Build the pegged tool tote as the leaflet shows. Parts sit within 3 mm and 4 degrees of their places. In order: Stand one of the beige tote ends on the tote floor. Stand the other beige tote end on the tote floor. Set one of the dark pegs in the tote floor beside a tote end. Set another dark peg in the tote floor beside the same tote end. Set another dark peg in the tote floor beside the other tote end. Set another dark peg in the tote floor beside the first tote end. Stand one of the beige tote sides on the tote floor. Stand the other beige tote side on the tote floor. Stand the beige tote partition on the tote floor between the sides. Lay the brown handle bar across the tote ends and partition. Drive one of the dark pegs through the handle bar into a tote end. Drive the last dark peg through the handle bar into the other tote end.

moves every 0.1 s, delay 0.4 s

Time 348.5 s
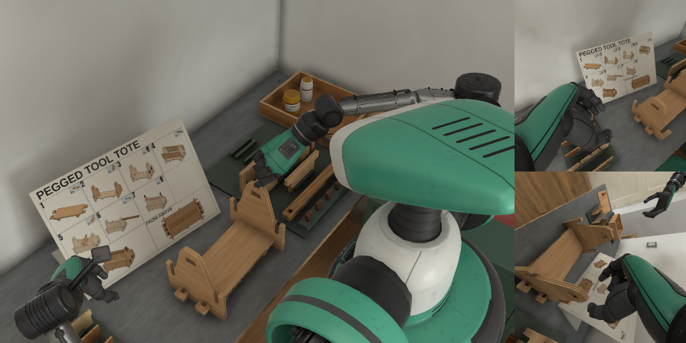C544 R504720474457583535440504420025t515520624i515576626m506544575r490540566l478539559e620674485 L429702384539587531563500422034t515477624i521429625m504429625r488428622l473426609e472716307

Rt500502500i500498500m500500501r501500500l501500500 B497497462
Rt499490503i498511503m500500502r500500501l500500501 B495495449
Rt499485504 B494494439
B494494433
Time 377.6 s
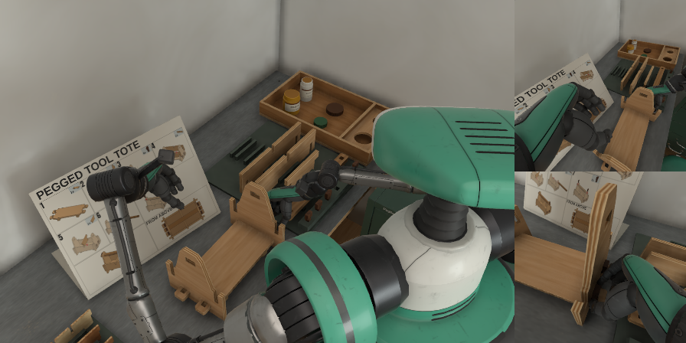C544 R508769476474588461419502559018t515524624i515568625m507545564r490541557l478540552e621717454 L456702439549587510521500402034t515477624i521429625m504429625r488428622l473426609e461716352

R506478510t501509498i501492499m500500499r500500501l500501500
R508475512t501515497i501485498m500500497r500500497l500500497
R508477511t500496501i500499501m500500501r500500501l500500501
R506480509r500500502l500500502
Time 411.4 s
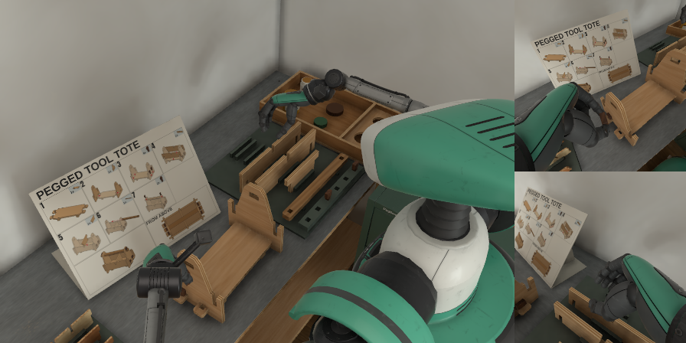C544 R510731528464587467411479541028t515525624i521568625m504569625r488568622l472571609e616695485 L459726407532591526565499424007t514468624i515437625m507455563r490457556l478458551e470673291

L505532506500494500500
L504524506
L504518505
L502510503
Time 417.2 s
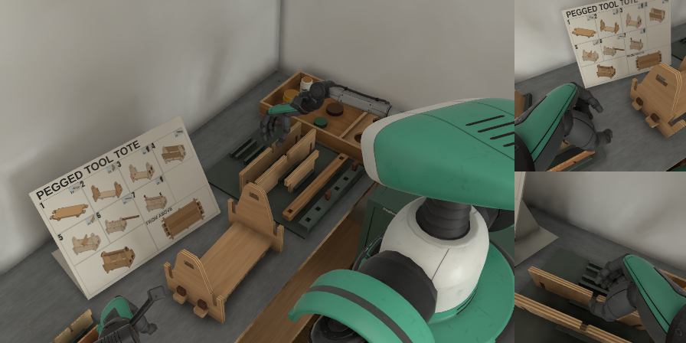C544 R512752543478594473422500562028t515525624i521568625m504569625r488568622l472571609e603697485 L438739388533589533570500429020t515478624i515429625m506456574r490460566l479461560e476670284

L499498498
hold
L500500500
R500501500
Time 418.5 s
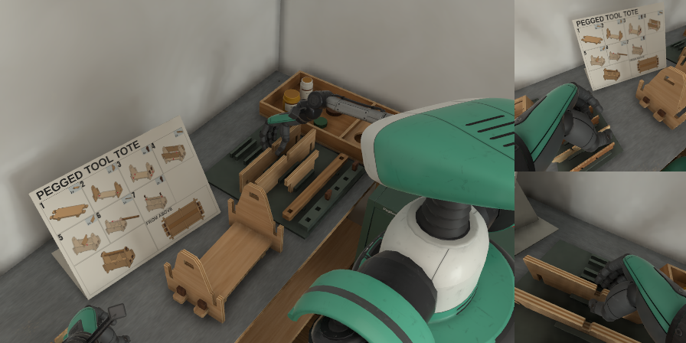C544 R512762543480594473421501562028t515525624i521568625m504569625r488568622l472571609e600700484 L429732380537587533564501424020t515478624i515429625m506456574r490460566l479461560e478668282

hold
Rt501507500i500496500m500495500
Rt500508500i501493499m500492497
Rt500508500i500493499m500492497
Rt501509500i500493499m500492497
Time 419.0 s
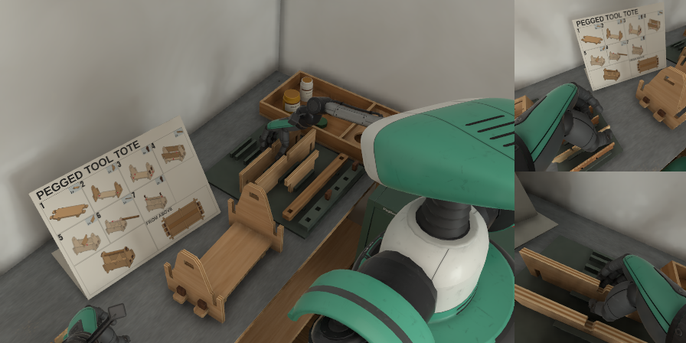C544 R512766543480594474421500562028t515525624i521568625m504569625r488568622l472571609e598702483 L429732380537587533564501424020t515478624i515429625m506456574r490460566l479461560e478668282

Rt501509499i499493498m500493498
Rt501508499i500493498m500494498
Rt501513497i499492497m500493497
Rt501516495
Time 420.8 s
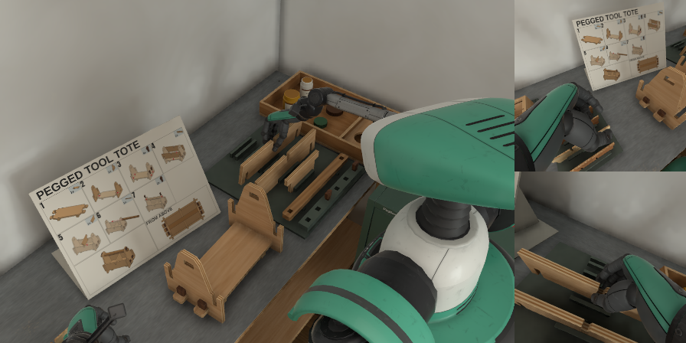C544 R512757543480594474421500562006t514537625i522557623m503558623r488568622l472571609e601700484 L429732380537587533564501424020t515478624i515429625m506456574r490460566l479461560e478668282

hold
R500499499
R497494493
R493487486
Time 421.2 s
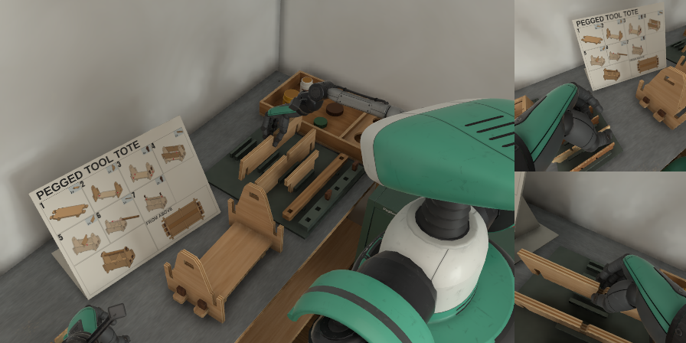C544 R512753543480594474422500562006t514537625i522557623m503558623r488568622l472571609e603697486 L429732380537587533564501424020t515478624i515429625m506456574r490460566l479461560e478668282

R489479479499499499500
R486474474
R482470467499499499500
R480469463499499499500
R477471460499499499500
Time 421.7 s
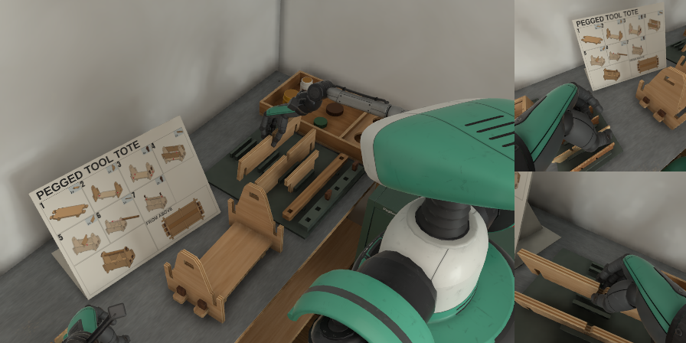C544 R510751540479594474422500562006t514537625i522557623m503558623r488568622l472571609e605697486 L429732380537587533564501424020t515478624i515429625m506456574r490460566l479461560e478668282

R476475458499499498500
R475481455499499498500
R475487454499499499500e485498501
R474493453499498499500e482501499
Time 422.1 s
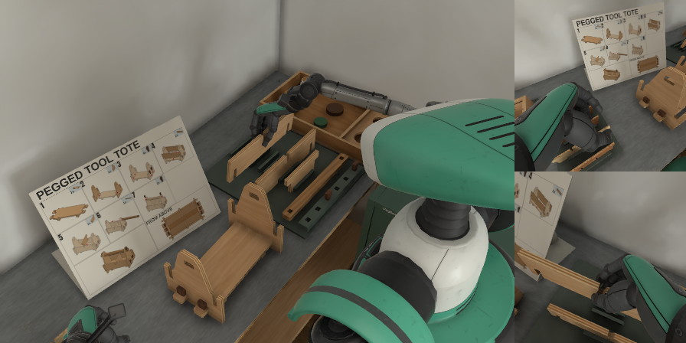C544 R502739527481594473421502561006t514537625i522557623m503558623r488568622l472571609e606694487 L429732380537587533564501424020t515478624i515429625m506456574r490460566l479461560e478668282

R474497453
R473499452499499499500
R474499453499499499500
R474499452499499499500
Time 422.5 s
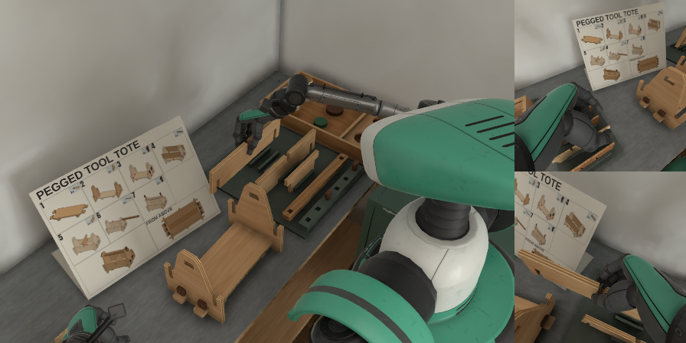C544 R491731508484594471420505560006t514537625i522557623m503558623r488568622l472571609e601693487 L429732380537587533564501424020t515478624i515429625m506456574r490460566l479461560e478668282

R474499453499499499500
R475499454499499499500e469503490
R476501456499499499500e470502489
R482508464
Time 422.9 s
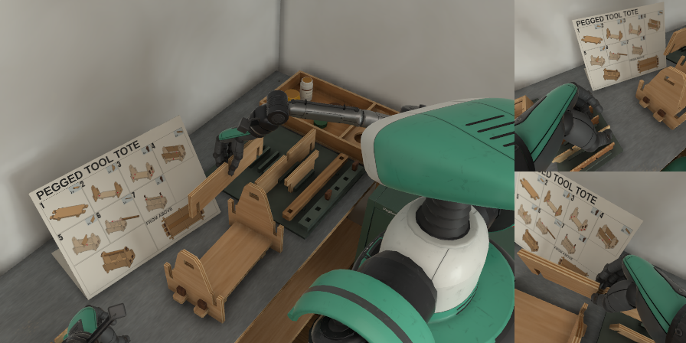C544 R480730488486594470419507559006t514537625i522557623m503558623r488568622l472571609e591696485 L429732380537587533564501424020t515478624i515429625m506456574r490460566l479461560e478668282

R489516474
R496520485
R500518494500500500500
R501511499
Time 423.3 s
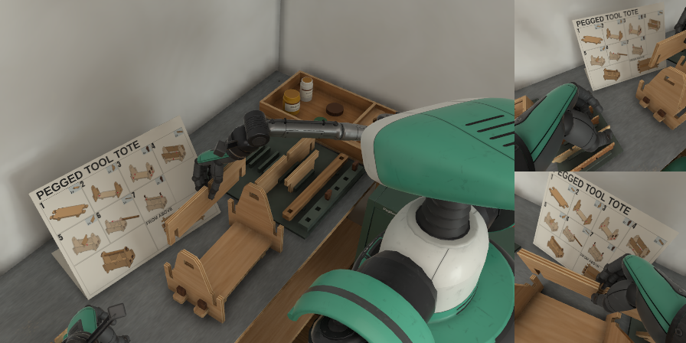C544 R468730468488594469419509558006t514537625i522557623m503558623r488568622l472571609e578698481 L429732380537587533564501424020t515478624i515429625m506456574r490460566l479461560e478668282

hold
hold
hold
R501505500500500499500
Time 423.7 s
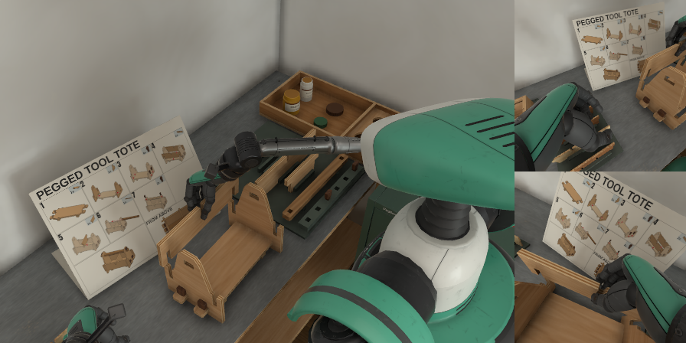C544 R465738460489594469419509557006t514537625i522557623m503558623r488568622l472571609e574702478 L429732380537587533564501424020t515478624i515429625m506456574r490460566l479461560e478668282

R501510500500500498500
R501512500500500498500
R501512500
R502513499
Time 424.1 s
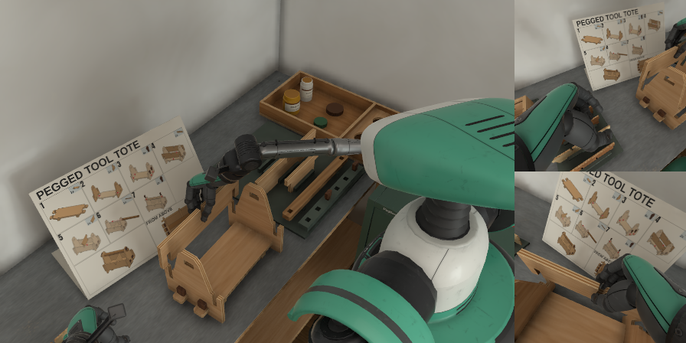C544 R465739460489594469419509557006t514537625i522557623m503558623r488568622l472571609e574702478 L429732380537587533564501424020t515478624i515429625m506456574r490460566l479461560e478668282

R502514499
R502514499
R502513498
R501508499
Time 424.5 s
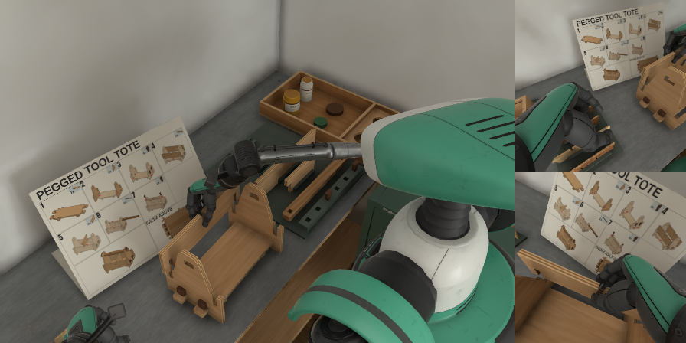C544 R466745460491594469419511557006t514537625i522557623m503558623r488568622l472571609e574703477 L429732380537587533564501424020t515478624i515429625m506456574r490460566l479461560e478668282

hold
hold
hold
hold
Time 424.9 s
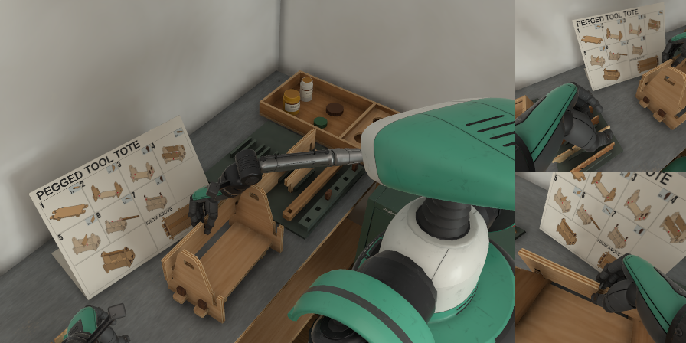C544 R466751459491594469419511557006t514536625i522557623m503558623r488568622l472571609e575706475 L429732380537587533564501424020t515478624i515429625m506456574r490460566l479461560e478668282

R500501500
R500504500
R500506500
R500506500500501501500
R500506500
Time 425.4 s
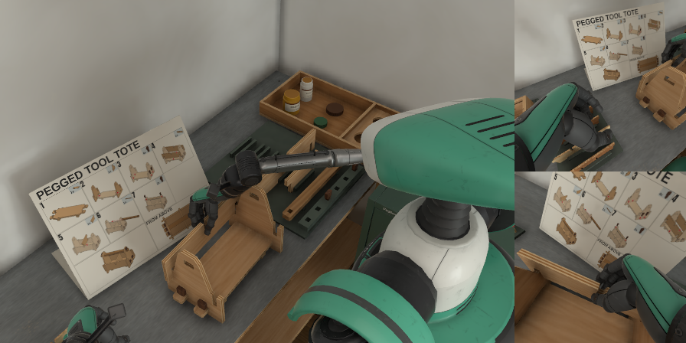C544 R466751460491595469419511557006t514536625i522557623m503558623r488568622l472571609e575706475 L429732380537587533564501424020t515478624i515429625m506456574r490460566l479461560e478668282

R500505500
R500503500
hold
hold
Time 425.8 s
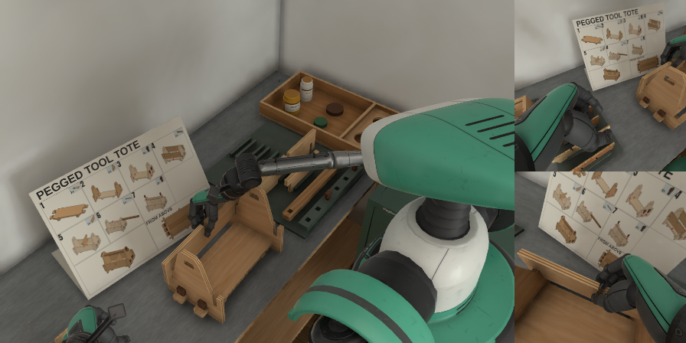C544 R466754460490594469419511558006t514536625i522557623m503558623r488568622l472571609e576707475 L429732380537587533564501424020t515478624i515429625m506456574r490460566l479461560e478668282

hold
hold
R501504500500499501500e501499502
R501509500500499502500
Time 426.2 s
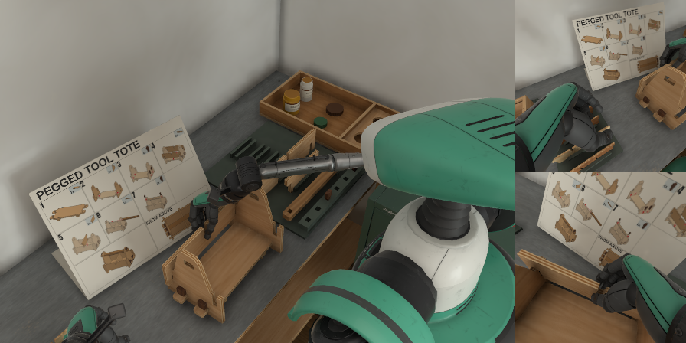C544 R466755460490594469419511558006t514536625i522557623m503558623r488568622l472571609e576708474 L429732380537587533564501424020t515478624i515429625m506456574r490460566l479461560e478668282

R501511501
R500510501500500501500
R500509500
R501509500
R501505500499500499500
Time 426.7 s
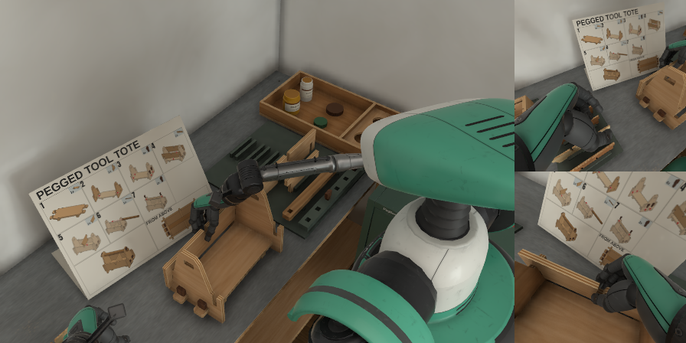C544 R466758460489594469419509557006t514537625i522557623m503558622r488568622l472571609e576708475 L429732380537587533564501424020t515478624i515429625m506456574r490460566l479461560e478668282

R500501500
R500499500500500500500
hold
Rt499504499i499494498m500495498
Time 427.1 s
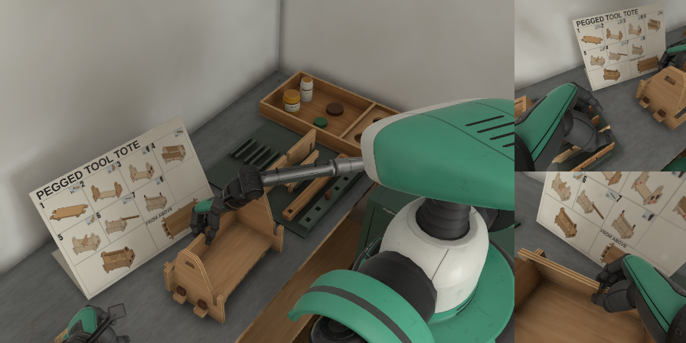C544 R466762460488594469419509557006t514537625i522557623m503558622r488568622l472571609e577709474 L429732380537587533564501424020t515478624i515429625m506456574r490460566l479461560e478668282

R500500500t499501499i500498499m500498499
R500498500t500500499i500501500m500501500r500501500l500501500
R501491500t500500499i500502500m500502500r500502500l500502500
R501482500t500499500i500502500m500502500r500503500l500503500
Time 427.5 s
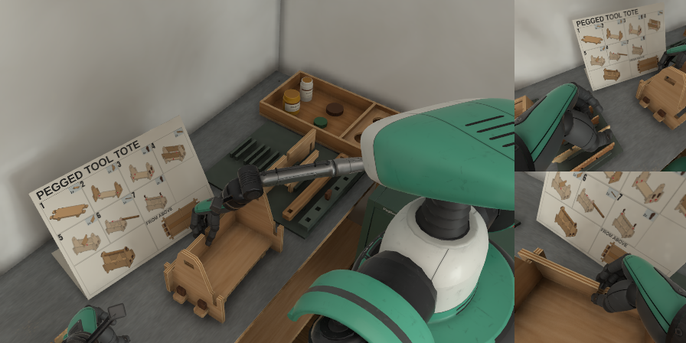C544 R466762460489594468419510557006t514536625i522557623m503558622r488568622l472571609e577710473 L429732380537587533564501424020t515478624i515429625m506456574r490460566l479461560e478668282

R501473503t500498500i500502500m500502500r500503500l500503500
R501469508t500494500i500506501m500506501r500505500l500505500
R503475524500500501500t501490500i500510502m500509502r500506500l500506500
R505485540500501502500t501492500m501507502r500503500l500503500
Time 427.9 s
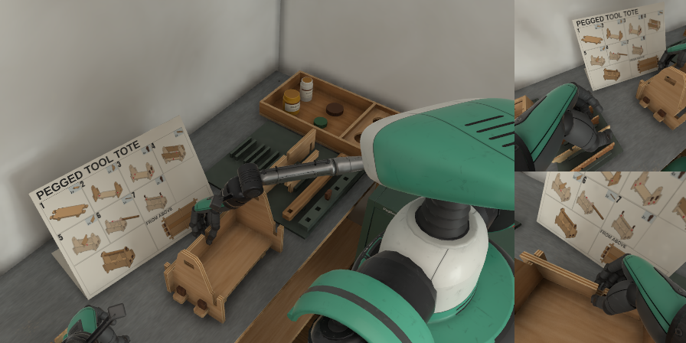C544 R466760460489594468419510557010t514534625i522559623m503559623r488570622l472573609e577709474 L429732380537587533564501424020t515478624i515429625m506456574r490460566l479461560e478668282

R507491549499501502500t501496499r500499500l501499500e513488513
R509492552499501502500i499500500m501500500r500497500l501497500e513487512
R513493551500501502500r500496500l500496500
R517494549500501502500m500500501r500496500l500496500
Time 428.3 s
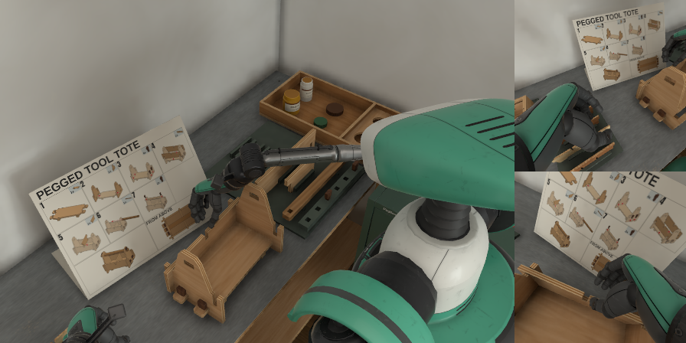C544 R467749467488594468419509558025t514527625i522567625m503567624r488576622l472579610e578705477 L429732380537587533564501424020t515478624i515429625m506456574r490460566l479461560e478668282

R522496548500501502500r500496500l500496500
R526498546500501502500t500501500r500497500l500496500
R530499544500501502500
R532500542499501502500
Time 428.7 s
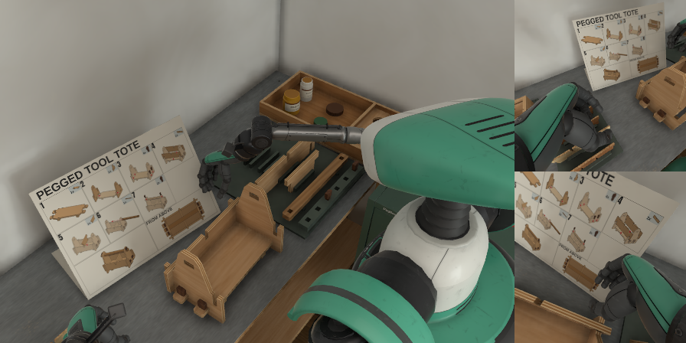C544 R472745489484593468419507559028t515525624i521569625m504568625r488573622l472575609e584701482 L429732380537587533564501424020t515478624i515429625m506456574r490460566l479461560e478668282

R535500540499501502500
R537500537500501502500
R540500534500501502500e529492503
R543500530500501502500e531490502
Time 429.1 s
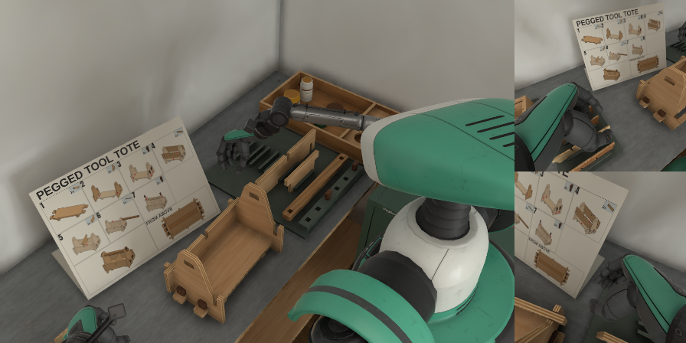C544 R484745509481593468420504560028t515525624i521568625m504569626r488569622l472571610e593698485 L429732380537587533564501424020t515478624i515429625m506456574r490460566l479461560e478668282

R545500527500501502500
R545501523499501502500
R540507519499501502500
R531512515
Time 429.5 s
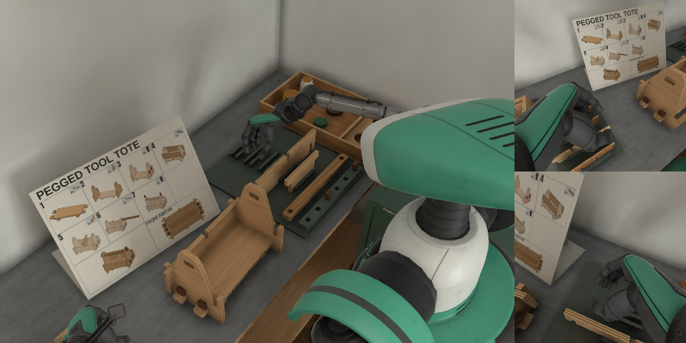C544 R501745524477592468421502561028t515526624i521568625m504569626r488569622l472571610e605696486 L429732380537587533564501424020t515478624i515429625m506456574r490460566l479461560e478668282

R518517508
R507517503500501500500
R501511500
R500503500500500500500
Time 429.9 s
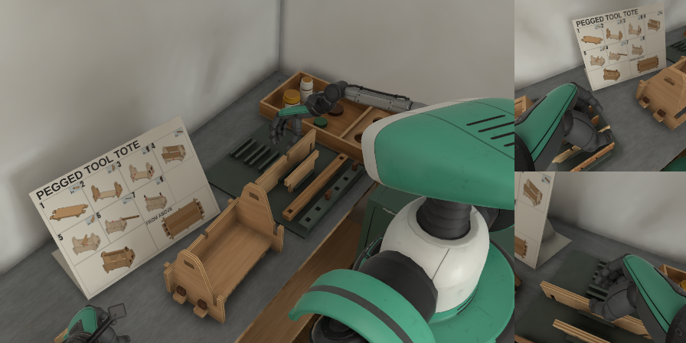C544 R519747533474591467421500562028t515526624i521568625m504569626r488569622l472571610e618693485 L429732380537587533564501424020t515478624i515429625m506456574r490460566l479461560e478668282

R500500500
hold
R500501500
R500507501
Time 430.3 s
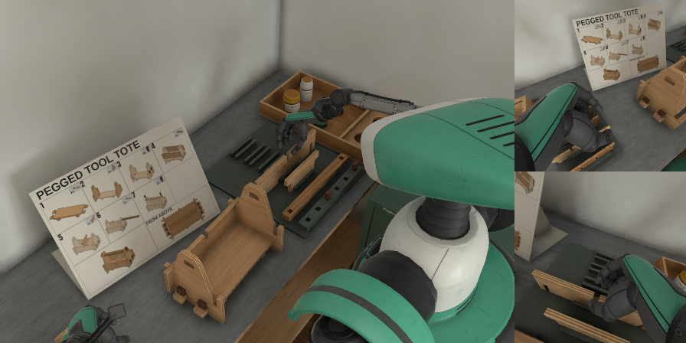C544 R522752535474591468422500562028t515526624i521568625m504569626r488569622l472571610e619694484 L429732380537587533564501424020t515478624i515429625m506456574r490460566l479461560e478668282

R500514501500500499500
R499521500
R500526500
R500523500
R500517500
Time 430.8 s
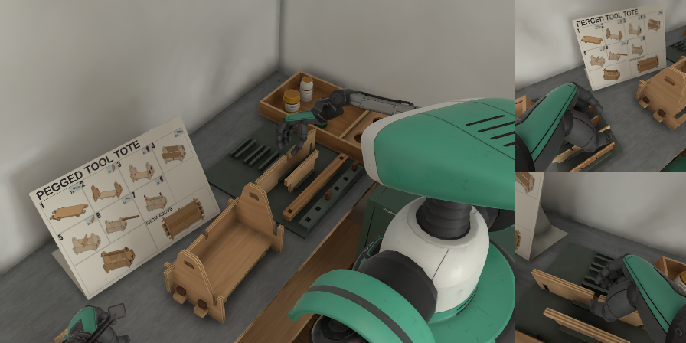C544 R522753535474591468422500562028t515526624i521568625m504569626r488569622l472571610e619695484 L429732380537587533564501424020t515478624i515429625m506456574r490460566l479461560e478668282

R500509500
hold
hold
hold
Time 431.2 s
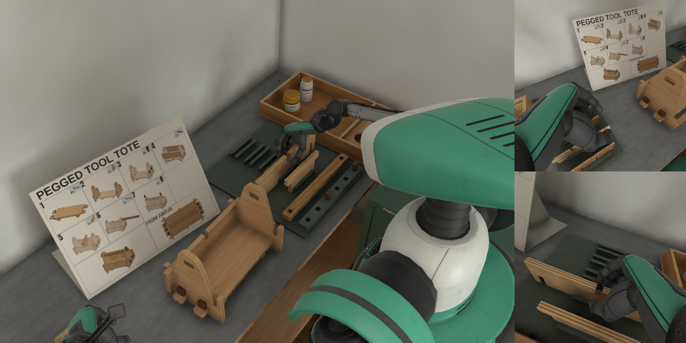C544 R522763535474591467422500562028t515526624i521568625m504569626r488569622l472571610e615699483 L429732380537587533564501424020t515478624i515429625m506456574r490460566l479461560e478668282

hold
hold
hold
R499499500
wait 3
Rt500507501i501496501m499496501
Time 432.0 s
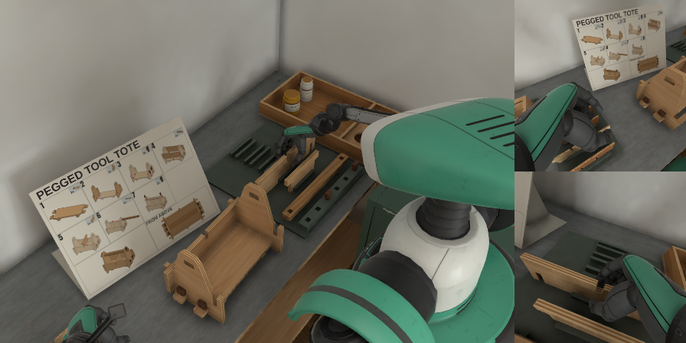C544 R522766535474591467422500562028t515526624i521568625m504569626r488569622l472571610e615700482 L429732380537587533564501424020t515478624i515429625m506456574r490460566l479461560e478668282

Rt500508501i501494499m500491497
Rt500509501i501493499m500491497
Rt501511499i500492498m501491496
Ri500493499m500493497
Rt501509498i499493499m500493497
Rt501511497i499492498m500492496
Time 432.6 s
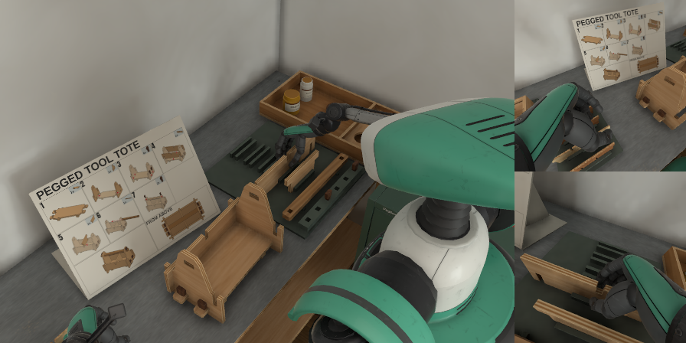C544 R522765535474591467422500562019t515530625i522565625m504564626r488569622l472571610e614700482 L429732380537587533564501424020t515478624i515429625m506456574r490460566l479461560e478668282

Rt501514496i499493497m501492496
Rt501515496
Rt501517495
Rt500517495
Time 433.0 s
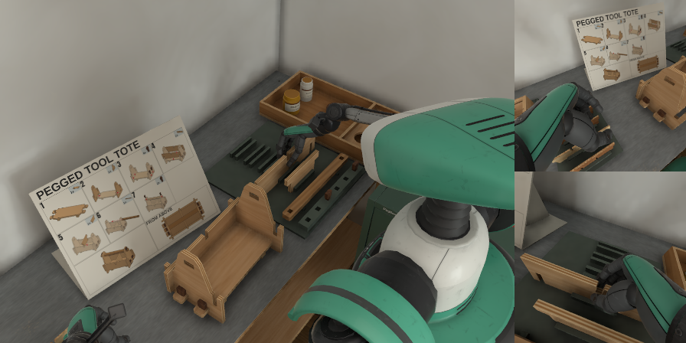C544 R522765535474591467422500562007t515536625i522558624m504558623r488569622l472571610e614700482 L429732380537587533564501424020t515478624i515429625m506456574r490460566l479461560e478668282

hold
R500499500
R500493500
R500486500
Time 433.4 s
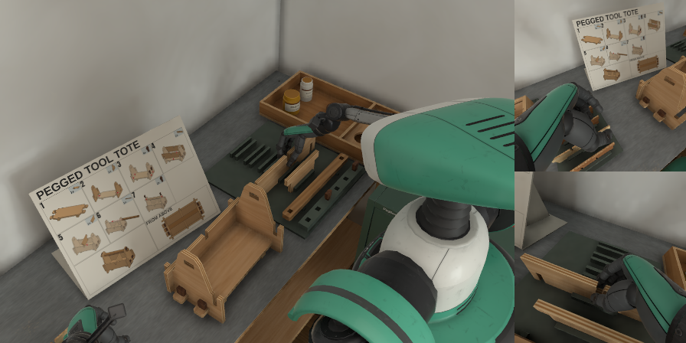C544 R522765535474591467422500562006t515536626i521557624m504557622r488569622l472571610e614700482 L429732380537587533564501424020t515478624i515429625m506456574r490460566l479461560e478668282

R500479500
R501476500e508487505
R500478500
R500482500
R500489500
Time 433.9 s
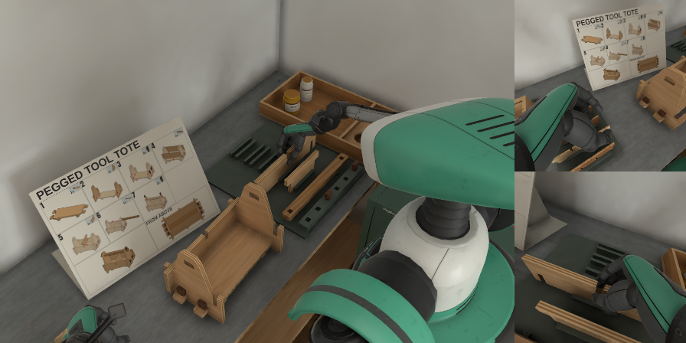C544 R522763535475591467422500562006t515536626i521557624m504557623r488569622l472571610e615699483 L429732380537587533564501424020t515478624i515429625m506456574r490460566l479461560e478668282

hold
hold
hold
R500490498
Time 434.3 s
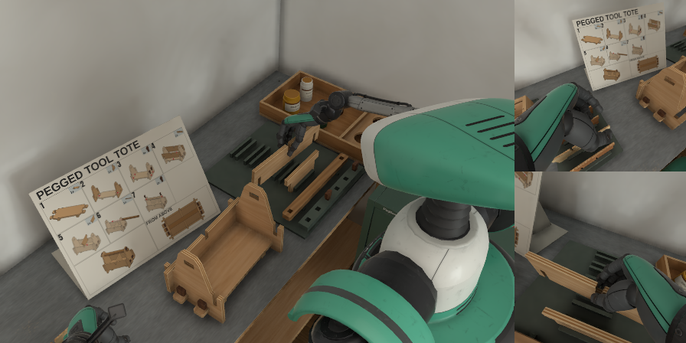C544 R522754535474591468422500562006t515536626i521557624m504557622r488569622l472571610e618695484 L429732380537587533564501424020t515478624i515429625m506456574r490460566l479461560e478668282

R499480495500499500500
R499470493
R498463491499499500500
R497456490499499499500
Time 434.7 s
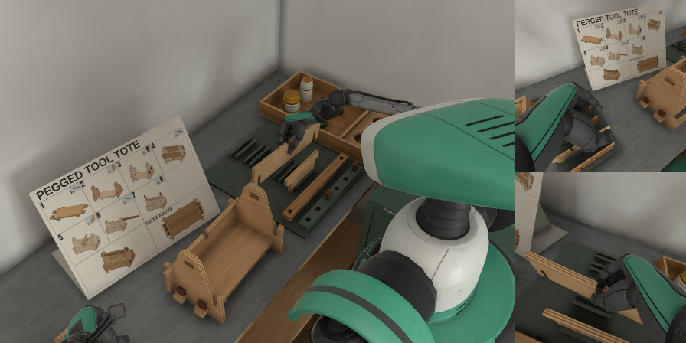C544 R522753535474591467422500562006t515536626i521557624m504557622r488569622l472571610e618694484 L429732380537587533564501424020t515478624i515429625m506456574r490460566l479461560e478668282

R496451487499498499500
R495451482499498499500
R494454476499498500500
R492461467498498500500
